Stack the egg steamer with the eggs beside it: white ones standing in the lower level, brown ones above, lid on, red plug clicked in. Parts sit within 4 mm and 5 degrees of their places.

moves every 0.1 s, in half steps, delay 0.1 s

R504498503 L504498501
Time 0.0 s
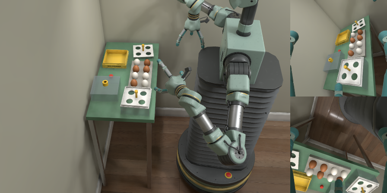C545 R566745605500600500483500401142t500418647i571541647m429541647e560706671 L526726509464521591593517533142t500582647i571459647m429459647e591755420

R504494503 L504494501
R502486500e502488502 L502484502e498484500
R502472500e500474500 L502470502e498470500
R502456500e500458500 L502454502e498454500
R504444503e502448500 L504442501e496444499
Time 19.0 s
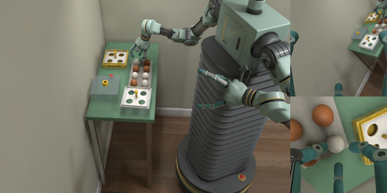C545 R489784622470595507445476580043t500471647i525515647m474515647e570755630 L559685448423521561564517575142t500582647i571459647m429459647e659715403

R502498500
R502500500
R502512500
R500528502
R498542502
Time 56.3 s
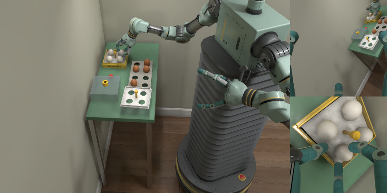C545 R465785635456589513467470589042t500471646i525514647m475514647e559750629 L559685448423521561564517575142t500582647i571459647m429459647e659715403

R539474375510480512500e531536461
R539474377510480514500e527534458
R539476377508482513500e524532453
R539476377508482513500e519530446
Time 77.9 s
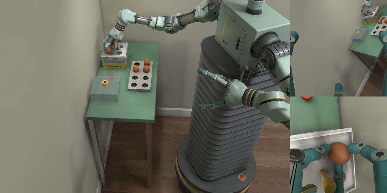C545 R443776630453586479426475562035t500475646i522513646m478513646e540734633 L559685448423521561564517575142t500582647i571459647m429459647e659715403

Rt500498500i502501500m498501500
Rt500497500i502501500
hold
R502492500
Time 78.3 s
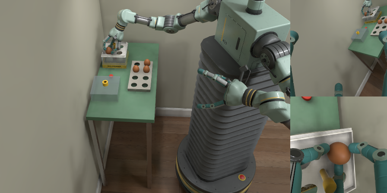C545 R444776630453586479426475562040t500473646i524514646m476514647e541734633 L559685448423521561564517575142t500582647i571459647m429459647e659715403

R506470503
R510442504500502500500
R524412502500510500500m499501500
R542404493500516502500t500499500
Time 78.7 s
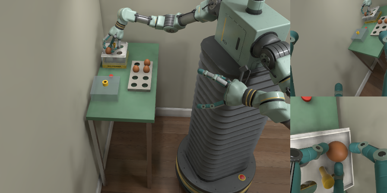C545 R444772630453586479426475562041t500472646i525515646m476514646e541733635 L559685448423521561564517575142t500582647i571459647m429459647e659715403

R569438473500520502500i501500500
R593488451500520502500m499500500e577542525
R608530437498520502500e592564509
R613548432498520502500e596570496
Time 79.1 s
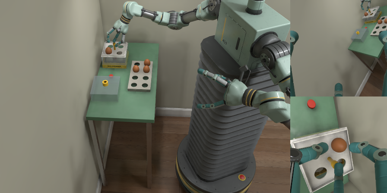C545 R454761627450585484433474570043t500471646i525515646m475515647e549734642 L559685448423521561564517575142t500582647i571459647m429459647e659715403

R613554434500520502500e598568486
R613556434500520502500e595566475
R611558433500520502500
R604560436500520502500
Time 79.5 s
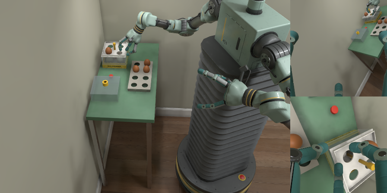C545 R472770615448585490442473577043t500471646i526515646m474515647e566746640 L559685448423521561564517575142t500582647i571459647m429459647e659715403

R581562451500516502500
R556558467500512500500
R529540485500506500500
hold
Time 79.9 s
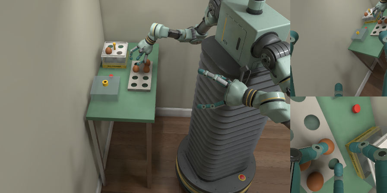C545 R487781606446584495451473583043t500471646i526515646m474515647e581756633 L559685448423521561564517575142t500582647i571459647m429459647e659715403

hold
hold
hold
hold
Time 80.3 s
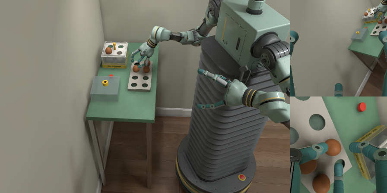C545 R489784606446584496452473583043t500471646i526515646m474515647e583757632 L559685448423521561564517575142t500582647i571459647m429459647e659715403

hold
hold
R500500502
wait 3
R500514502
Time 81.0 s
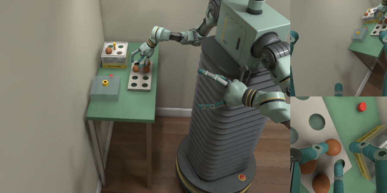C545 R488784606446584496452473583043t500471646i526515646m474515647e583757632 L559685448423521561564517575142t500582647i571459647m429459647e659715403

R498530502
R498544502
R498546502
R498540502
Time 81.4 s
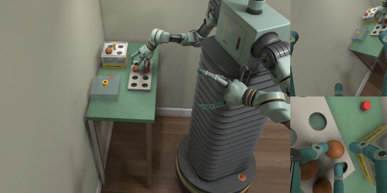C545 R488789606446584496452473583043t500471646i526515646m474515647e584758631 L559685448423521561564517575142t500582647i571459647m429459647e659715403

R498530502
R500518502
hold
hold
